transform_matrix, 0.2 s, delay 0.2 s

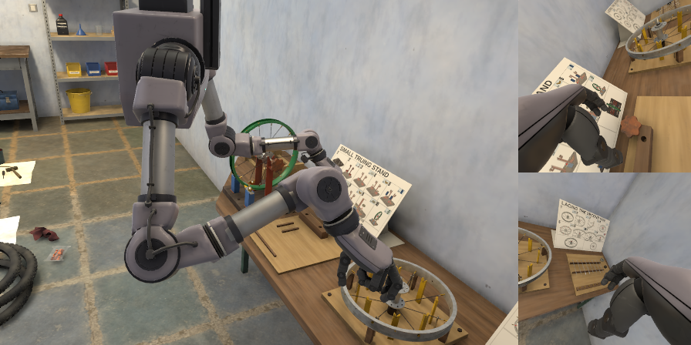R 441 -419 361, 0 0 -100, 93 -37 0, 64, tips 14 7 124, 24 86 125, 5 87 126, -11 40 66, -27 38 60. L 521 309 176, 0 0 -100, -93 36 0, 72, tips 15 -3 124, 24 -90 125, 5 -91 125, -11 -40 66, -27 -38 59. Base. Camera 202 -1013 871, 4 90 -42, 100 -1 6
right matrix: 0.374 0.927 0.001 0.441 0.927 -0.374 -0.001 -0.419 0.000 0.002 -1.000 0.361; gripper: 0.064; thumb: 0.014 0.007 0.124; index: 0.024 0.086 0.125; middle: 0.005 0.087 0.126; ring: -0.011 0.040 0.066; little: -0.027 0.038 0.060
left matrix: -0.364 -0.931 -0.002 0.521 -0.931 0.364 0.001 0.309 0.000 0.002 -1.000 0.176; gripper: 0.072; thumb: 0.015 -0.003 0.124; index: 0.024 -0.090 0.125; middle: 0.005 -0.091 0.125; ring: -0.011 -0.040 0.066; little: -0.027 -0.038 0.059
base: 0.000 0.000 0.000

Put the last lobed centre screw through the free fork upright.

right matrix: 0.374 0.928 0.001 0.441 0.928 -0.374 0.001 -0.419 0.002 0.001 -1.000 0.361; gripper: 0.065; index: 0.024 0.085 0.125; ring: -0.012 0.040 0.066
left matrix: -0.559 -0.829 0.005 0.545 -0.829 0.559 0.002 0.278 -0.004 -0.003 -1.000 0.100; middle: 0.005 -0.090 0.125
